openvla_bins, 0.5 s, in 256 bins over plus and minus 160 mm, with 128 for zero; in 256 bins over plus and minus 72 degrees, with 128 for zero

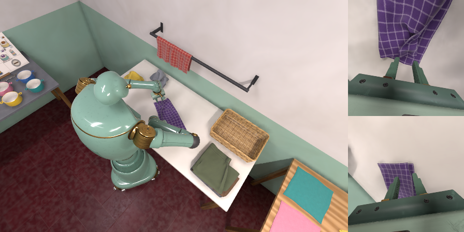R -68 111 1332, 32 32 89, -85 52 12, 35. L -127 -139 1499, 7 46 89, -90 40 -14, 36. Base. Camera 1288, 6 -51 -86

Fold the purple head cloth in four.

128 128 128 128 128 128 80 135 136 144 125 120 132 83 128 128 128
